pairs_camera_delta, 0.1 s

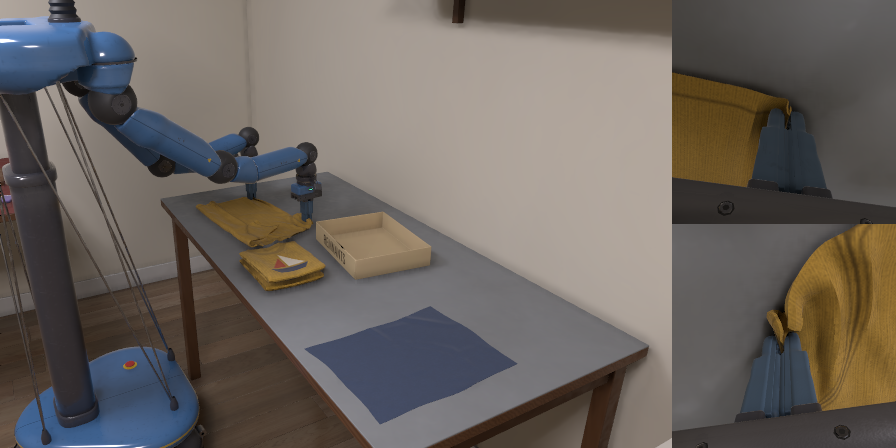R -100 -23 1982, -1 93 38, -80 22 -56, 4. L -316 -106 2182, -1 92 39, 80 -23 56, 3. Base. Camera 1553, 1 -92 -38

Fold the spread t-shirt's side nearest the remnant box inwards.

R: position x=+0 y=-5 z=-2 rotation rx=+0.8 ry=+0.0 rz=-1.4 grip=-4 | L: position x=+0 y=-1 z=+0 rotation rx=+0.4 ry=+0.9 rz=-0.9 grip=-3 | base forward=+0 left=+0 turn_left=+0.0
